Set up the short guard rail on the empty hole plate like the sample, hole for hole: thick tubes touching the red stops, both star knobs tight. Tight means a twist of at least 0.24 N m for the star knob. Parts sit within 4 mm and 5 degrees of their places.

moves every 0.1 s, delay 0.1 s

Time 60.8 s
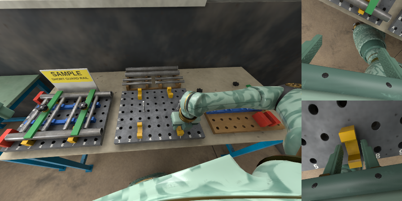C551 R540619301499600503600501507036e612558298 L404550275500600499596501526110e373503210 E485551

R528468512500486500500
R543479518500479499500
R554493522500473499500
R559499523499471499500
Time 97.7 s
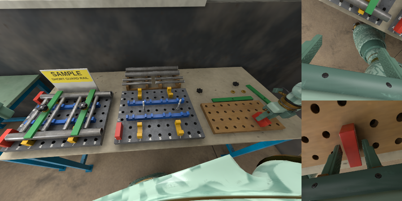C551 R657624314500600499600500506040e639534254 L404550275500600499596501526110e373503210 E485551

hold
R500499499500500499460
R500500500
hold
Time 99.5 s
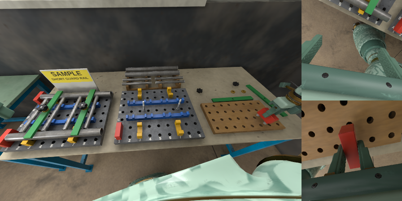C551 R657614314501600499600500506024e639531250 L404550275500600499596501526110e373503210 E485551

B505486517
B511472534
B516460548
B520452557
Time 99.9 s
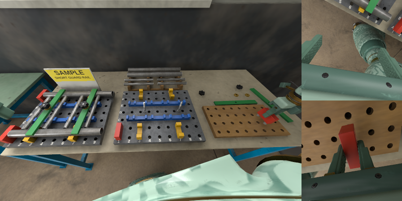C550 R657614315501600500600499506024e640532251 L404550275500600500596500526110e374503211 E485551

B521450561
B520453558
B516460549
B511471534
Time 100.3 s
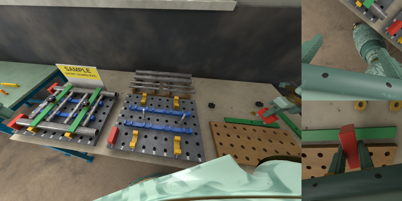C551 R657615315500600499600500506024e639532250 L404550275499600499596501526110e373503210 E485551

B505486517
hold
hold
hold
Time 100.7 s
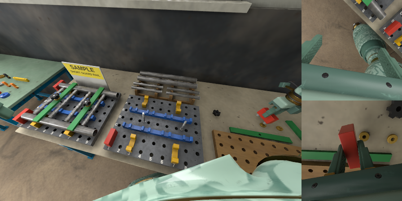C551 R657615314500600499600500506024e639532250 L404550275499600499596501526110e373503210 E485551

hold
hold
hold
hold
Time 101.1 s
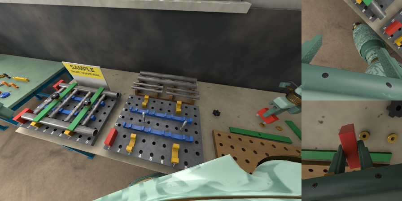C551 R657615314500600499600500506024e639531250 L404550275499600499596501526110e373503210 E485551

hold
hold
R500488499
R498477499
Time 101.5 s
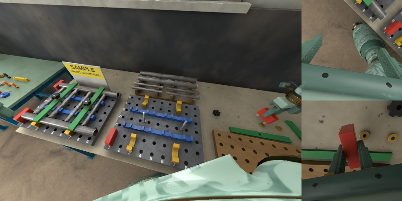C551 R657614314500600499600500506024e639531250 L404550275499600499596501526110e373503210 E485551

R490469501
R479469503500501500500
R462478507500502500500
R446489510500502500500
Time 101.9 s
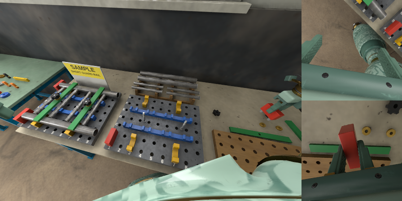C551 R653604315501600499600499505024e639529247 L404550275499600499596501526110e373503210 E485551

R439495512500502501500e500504509
R437497512500503501500
R438498511500503501500
R437499510500502501500
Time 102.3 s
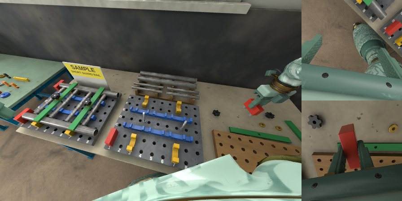C551 R628601320501600499600499501024e639530251 L404551275499600499596501526110e373503210 E485551

R438497511500502501500
R437497512500503501500
R438498511500503501500
R438498511500502501500
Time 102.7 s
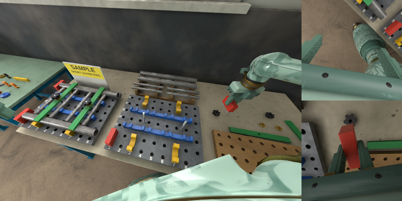C551 R601602325501600499600499497024e637534264 L404551275499600499596501526110e373503210 E485551

R438497511501502501500
R437497511501503501500
R439497511500503501500
R439497510500503501500e465513545
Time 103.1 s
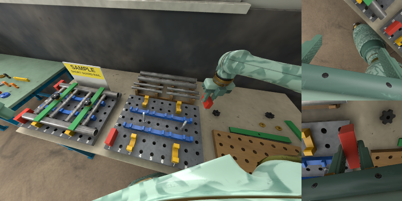C551 R574602331500600500600500493024e628543283 L404551275499600499596501526110e373503210 E485551

R438497510500503500500e461509544
R438497510500502500500e457507541
R438497511500502501500e453506537
R440497510501503501500e452503532
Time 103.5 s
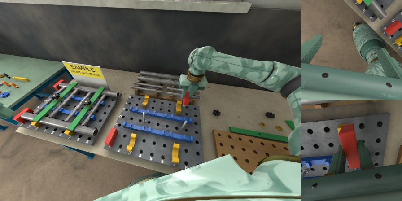C551 R547601335501600499599499489024e611547302 L404550275499600499596501526110e373503210 E485551

R440497510501503501500e449501528
R439497511500502501500
R438497511500503501500
R439497510501503501500
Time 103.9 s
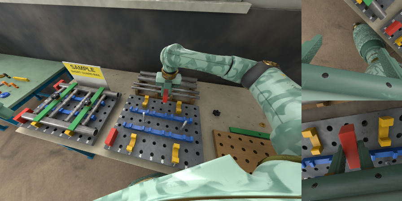C551 R520601341500600499599500485024e588549315 L404550275499600499596501526110e373503210 E485551

R439497510501502501500
R439498510500502501500
R441500510500503501500
R445503510501503501500
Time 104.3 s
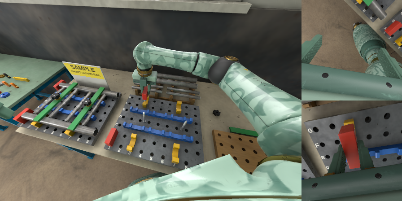C551 R493601346500600499598500481024e561548320 L404550275499600499596501526110e373503210 E485551

R457510508
R469517506501501501500
R484518504
R495514502
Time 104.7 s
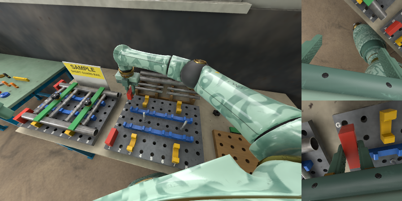C551 R474606349500600499598500478024e538550316 L404550275499600499596501526110e373503210 E485551

R500507501
R502502500
hold
hold
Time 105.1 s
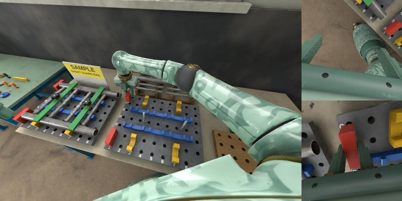C551 R472611350499600500598501478024e536552315 L404550275500600499596501526110e373503210 E485551

hold
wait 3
R501497499
hold
hold
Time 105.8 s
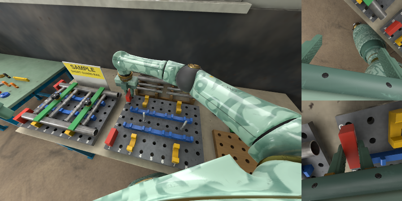C551 R472611350499600500598501478024e536552315 L404550275500600499596501526110e373503210 E485551

hold
R500500500500501499500
R499503500
R499505500
R500505500
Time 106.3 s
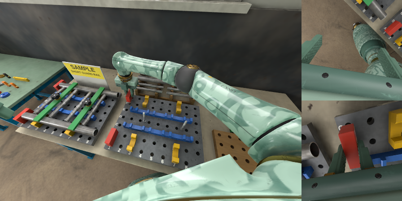C551 R472612350500600500597500477024e535552315 L404550275500600499596501526110e373503210 E485551

R501506499501501500500
R500507499
R500506499
R501505499
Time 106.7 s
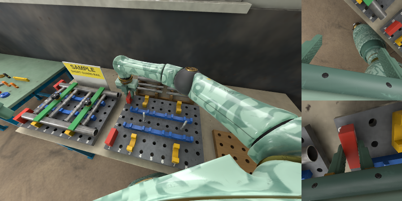C551 R472616350500600501597500477024e534554314 L404550275500600499596501526110e373503210 E485551

R501502499
hold
hold
R501500499499500500512
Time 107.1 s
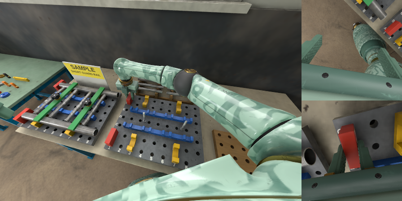C551 R472618350500600501597500477024e534555314 L404550275500600499596501526110e373503210 E485551

hold
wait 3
R500499500
hold
hold
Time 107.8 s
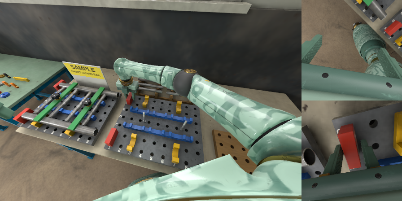C551 R472618350500600500597500477036e534556314 L404550275500600499596501526110e373503210 E485551

hold
R500487499
R503473500500498500500
R516466502501491500500
R531468502500482500500
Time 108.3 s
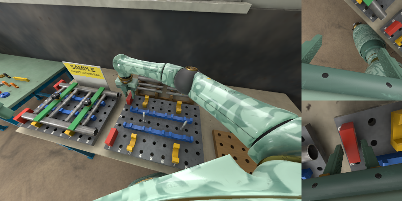C551 R473613350500600500598500478036e535553315 L404550275500600499596501526110e373503210 E485551

R545477504500474500500
R554486506500468500500
R558491506500466499500
R559493505500466499500
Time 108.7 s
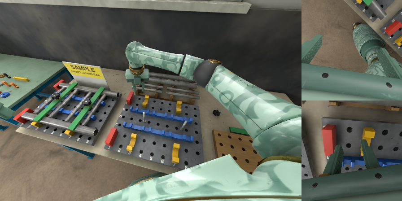C551 R490602352500600501599500514036e555550320 L404550275500600499596500526110e373503210 E485551

R559493505500466499500
R559493506499466499500e546506492
R560493506499465499500e544507489
R558493505500465499500
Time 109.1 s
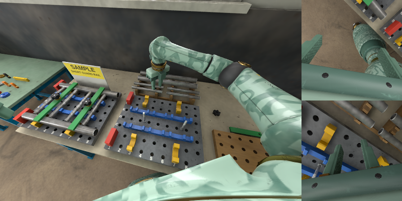C551 R515599354499600501579500561036e578552318 L404550275500600499596500526110e373503210 E485551

R556494505500467499500
R554497505500469499500
R545503504500474499500
R533509503500481499500
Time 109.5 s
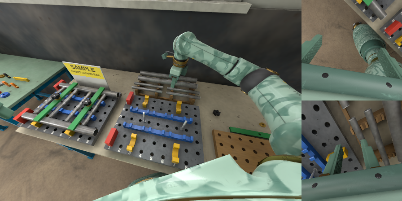C551 R540597357499600501540500592036e595554311 L404550275500600499596500526110e373503210 E485551

R519513502500489499500
R506514501
R501509500
hold
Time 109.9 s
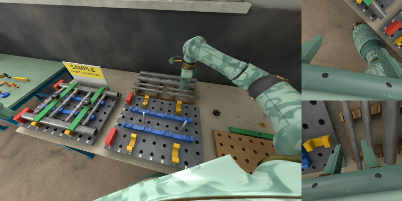C551 R549602358500600500522500597036e600557308 L404550275500600499596501526110e373503210 E485551

hold
R500511499
R500522500
R501526500
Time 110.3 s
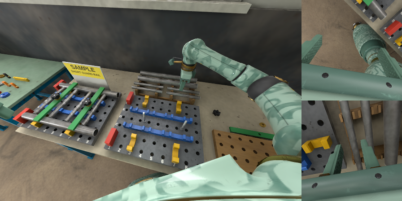C551 R549604358500600500523500597036e600558307 L404550275500600499596501526110e373503210 E485551

R501525499
R500523499
R500520500
R500517500
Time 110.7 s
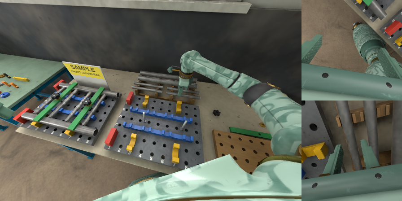C551 R549615357500600500523500597036e599564306 L404550275500600499596501526110e373503210 E485551

R500514499
R500507499
R500502500
hold
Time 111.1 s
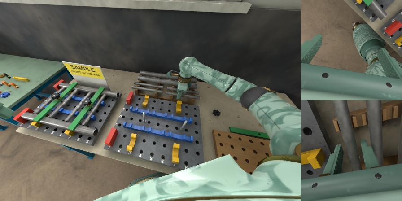C551 R549621357500600500523500597036e598567305 L404550275500600499596501526110e373503210 E485551

R501499499500500500464
R501499499e499503499
hold
hold
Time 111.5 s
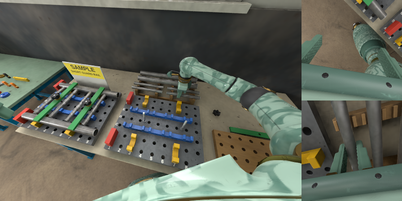C551 R549621357500600500523500597019e598567304 L404550275500600499596501526110e373503210 E485551

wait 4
R499500500
hold
hold
hold
R500491500
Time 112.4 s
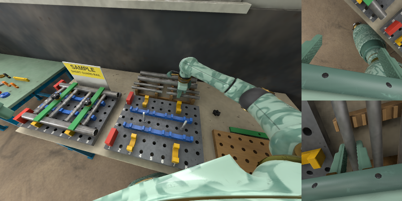C551 R549621357500600500523500597019e598568304 L404550275500600499596501526110e373503210 E485551

R500481499500501500500
R500471494500505500500
R501468487500511500500
R501472476500521500500
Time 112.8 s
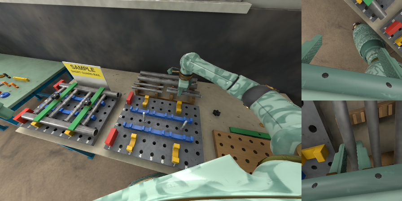C551 R549614356500600501526499597019e600564305 L404550275500600499596501526110e373503210 E485551

R502479465499530500500
R502484460499534500500
R502487460499534501500
R502488459498535501500
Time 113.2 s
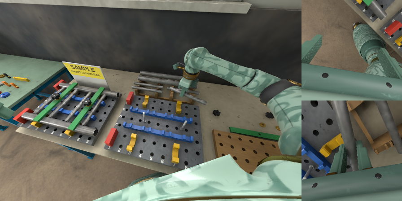C551 R549605343501600501562499579019e608557302 L404550275500600499596501526110e373503210 E485551

R502489459498535500500
R502489460499534500500
R502489459499534501500
R502490459499534501500
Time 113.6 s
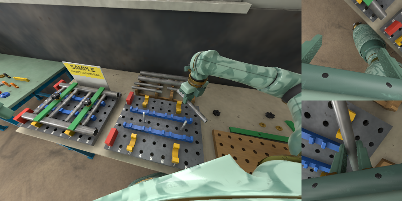C551 R550600326500600501593499537019e616550297 L404550275500600499596501526110e373503210 E485551

R502494461499534500500
R501506466499530500500
R501519473499524500500
R501528484499513501500
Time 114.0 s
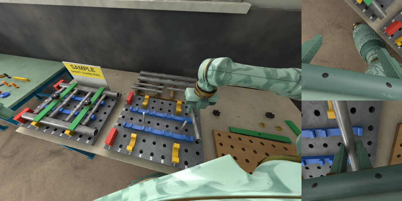C551 R551599310500600501599500489019e621546293 L404550275500600499596501526110e373503210 E485551

R501531495499504501500
R500526499
R500518500
R500509500
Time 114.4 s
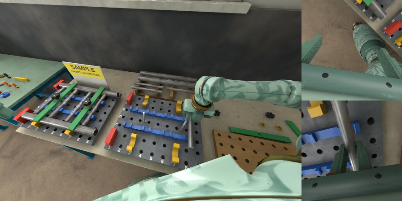C551 R551611306500600500597500477019e621551291 L404550275500600499596501526110e373503210 E485551

hold
hold
hold
R500504499
R500510499499501499500
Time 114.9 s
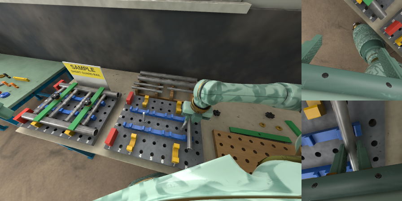C551 R551614306500600500597500477019e621552290 L404550275500600499596501526110e373503210 E485551

R500511499
R500509500
R500505500
hold
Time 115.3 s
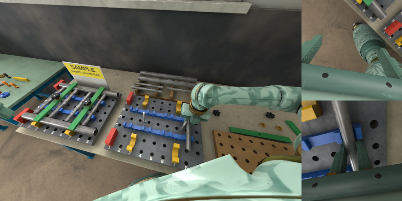C551 R551618305501600499597499477019e621554291 L404550275500600499596501526110e373503210 E485551

hold
R500500499500500500513
hold
hold
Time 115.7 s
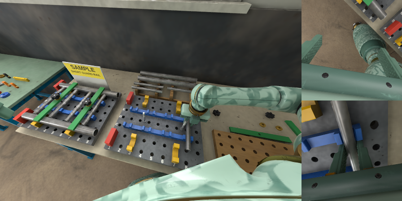C551 R551619305501600499597499477033e621554291 L404550275500600499596501526110e373503210 E485551

hold
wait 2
R500487500
R500473500
R500460500
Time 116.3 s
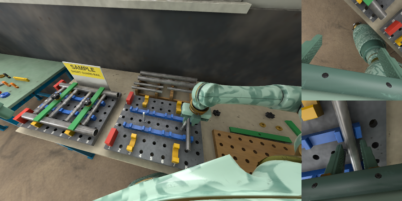C551 R551615306501600499597499477032e621553291 L404550275500600499596501526110e373503210 E485551

R500454502500498500500
R500458515500489500500
R501469529500479500500
R500484539500471500500
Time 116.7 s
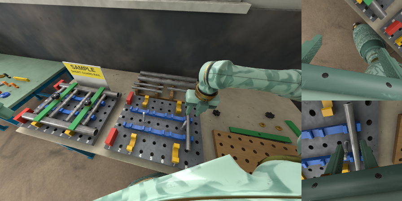C551 R551597310500600500599500488032e621546293 L404550275500600499596501526110e373503210 E485551

R500494545500468500500
R500499546500467499500e485511514
R500500545501467500500e483514514
R500501546501466500500
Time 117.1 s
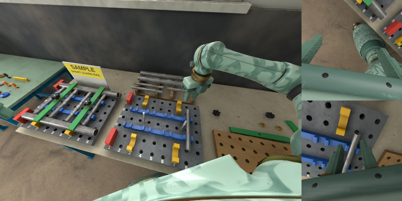C551 R551594329500600499594500535032e616547297 L404550275500600499596501526110e373503210 E485551

R501501546501466500500
R500501546502467500500
R500501546502467500500
R500502543501469500500
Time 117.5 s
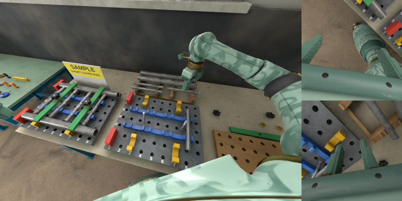C551 R551594350500600499564501577032e608552304 L404550275500600499596501526110e373503210 E485551

R500504540501471500500
R501510534502475500500
R501515526502481499500
R500516515502490499500
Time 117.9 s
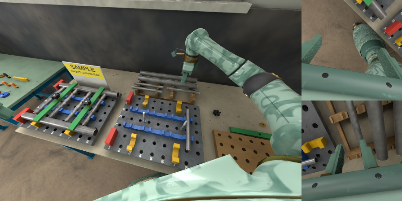C551 R551597366499600499529501596032e596556310 L404550275500600499596501526110e373503210 E485551

R500515505
R500509500501499500500
R500503500
hold
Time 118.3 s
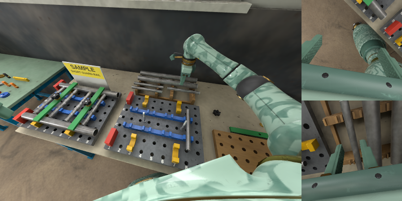C551 R551602368499600500522500598032e593560310 L404550275500600499596501526110e373503210 E485551

hold
hold
hold
R501511499
R501522499e497514495
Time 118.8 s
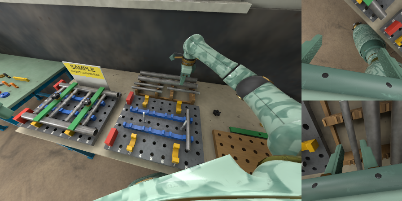C551 R551603369500600500522500597032e593560310 L404550275500600499596501526110e373503210 E485551

R501525499500501500500e496516495
R500524499
R500522499
R500520500
